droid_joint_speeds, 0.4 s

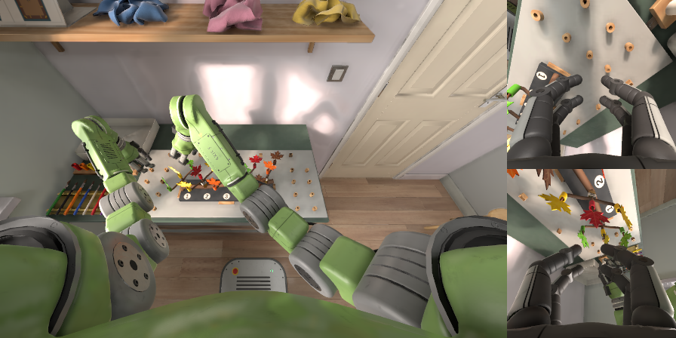R joints -44 28 36 63 141 130 29, 499 256 1126, 19 37 -91, -88 47 0, 27, tips 18 -22 146, 18 22 146, -18 21 146, -18 -22 147. L joints 38 31 27 48 142 134 -49, 549 496 984, 12 -17 -98, 81 59 0, 27, tips 19 21 147, 18 -22 147, -18 -21 147, -18 21 147. Torso joints 798. Base. Head 0 57. Camera 104 4 1632, 54 0 -84, 0 -100 0

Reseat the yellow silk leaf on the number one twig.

[0.35, -0.55, 0.69, 0.10, -0.49, 0.76, -0.78, 0.78, 0.000, 0.000, 0.000, 0.000, 0.000, 0.000, 0.000, 0.000, 0.000, 0.000, 0.000, 0.000, 0.00, 0.00, 0.00, 0.00, 0.00, 0.00, 0.00, 0.78, 0.000, 0.000, 0.000, 0.000, 0.000, 0.000, 0.000, 0.000, 0.000, 0.000, 0.000, 0.000, 0.000, 0.000, 0.000, 0.000, 0.00, 0.00]
